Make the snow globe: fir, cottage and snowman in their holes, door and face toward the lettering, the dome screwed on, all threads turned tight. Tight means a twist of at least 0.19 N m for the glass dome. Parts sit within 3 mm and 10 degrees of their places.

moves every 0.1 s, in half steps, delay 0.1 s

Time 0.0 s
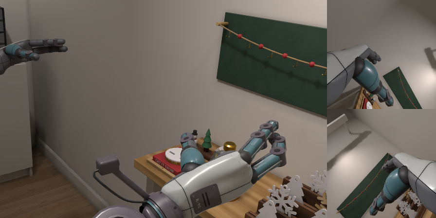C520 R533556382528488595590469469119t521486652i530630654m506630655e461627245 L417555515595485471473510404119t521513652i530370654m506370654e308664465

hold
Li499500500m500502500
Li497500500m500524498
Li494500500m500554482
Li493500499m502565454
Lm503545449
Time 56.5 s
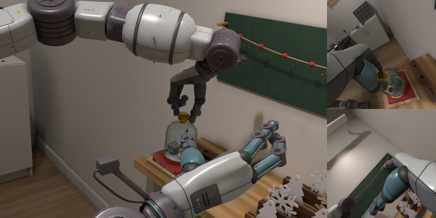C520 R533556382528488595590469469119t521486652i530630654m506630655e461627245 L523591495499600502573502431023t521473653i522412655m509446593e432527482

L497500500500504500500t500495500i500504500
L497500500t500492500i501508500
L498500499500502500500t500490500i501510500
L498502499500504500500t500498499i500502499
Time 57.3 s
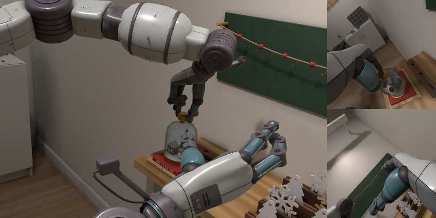C520 R533556382528488595590469469119t521486652i530630654m506630655e461627245 L523591495499600502562502422013t523466652i523419654m509446590e430525484

L497498503500584500500t503464487i506534486m500500496e433466551
L499498504498594499500m500500496
L500500503498598499500m500500496
L499498502498598499500e409520580
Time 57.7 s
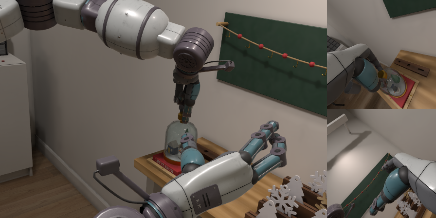C520 R533556382528488595590469469119t521486652i530630654m506630655e461627245 L523591495500600502505502400012t523466653i523419654m509446585e417519494

L500498503498596499500m500500496
L499498504498596499500e410530568
L500498503498596499500e414526558
L500498503497592497500m500498498
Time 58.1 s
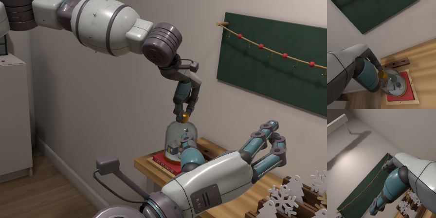C520 R533556382528488595590469469119t521486652i530630654m506630655e461627245 L523591495500600502431502428012t523466653i523419654m509446580e395525512

L500498503497588497500e437534541
L500498503497580497500
L502498501497574497500
L502498501496570499500
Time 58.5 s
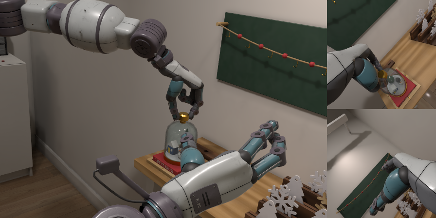C520 R533556382528488595590469469119t521486652i530630654m506630655e461627245 L523592495502600501402502480013t523466653i523419654m509444579e385533519

L502498501497568500500e495540512
L502498501498570499500
L502498501498570499500
L500498500497566500500e531536495
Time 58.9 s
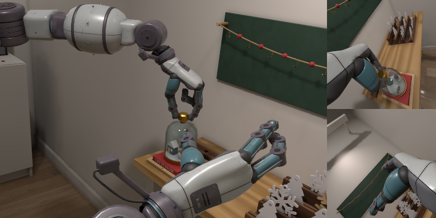C520 R533556382528488595590469469119t521486652i530630654m506630655e461627245 L523592496502600500403502524013t523466653i523419654m509444579e385540520

L501498498497560500500
L503498497497552500500t499465486i506535486
L500498497499546502500
L498498496499538502500
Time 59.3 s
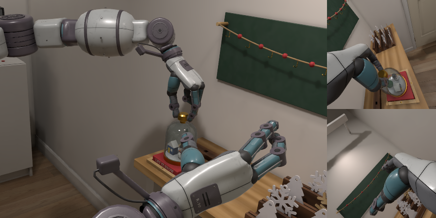C520 R533556382528488595590469469119t521486652i530630654m506630655e461627245 L523591496502600499421502561013t527465653i526419654m509444579e392547519

L500498494499530502500
L500498494499524502500
L498498496499518502500t494465486
hold
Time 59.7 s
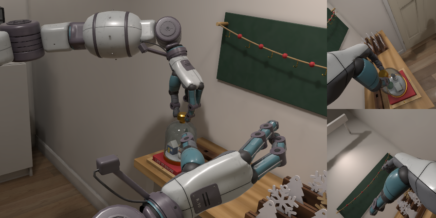C520 R533556382528488595590469469119t521486652i530630654m506630655e461627245 L523591496502600498434503575013t530465653i528419654m509444579e397550517

L498500496500506503500
Lt491465486
hold
Lt496475492i501526490
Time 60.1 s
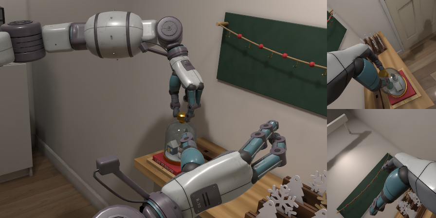C520 R533556382528488595590469469119t521486652i530630654m506630655e461627245 L523591495502600498436502577012t528465653i528419654m509444579e399551516

Lt500493498i499507498
L503500500t506501500i499498500
Lt506501500e503494497
Lt504501500i500498500
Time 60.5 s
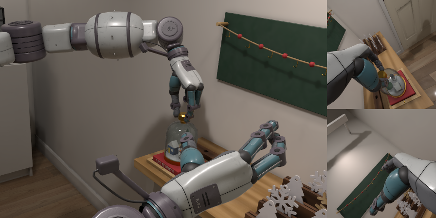C520 R533556382528488595590469469119t521486652i530630654m506630655e461627245 L523592495501600498437502578015t528467653i528418654m509444579e399551516

hold
L500498500t501503500i500496500
L500486500t497509500i498492500m500501505
L498472499t494512500i496489500m500502509
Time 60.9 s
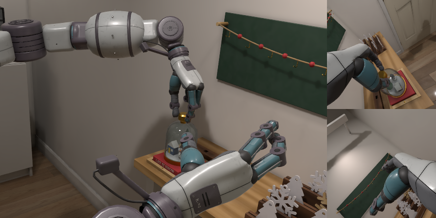C520 R533556382528488595590469469119t521486652i530630654m506630655e461627245 L523591495501600498437502578019t530469653i528415654m509444579e399550516

L493452496501498498500t493512500i495488500m500502509
L485440495503496497500t495510500i496488500m500500507e479468506
L475448489508490491500t497510500i498488500m500499505
L465468483513482485500t498510500i499489500
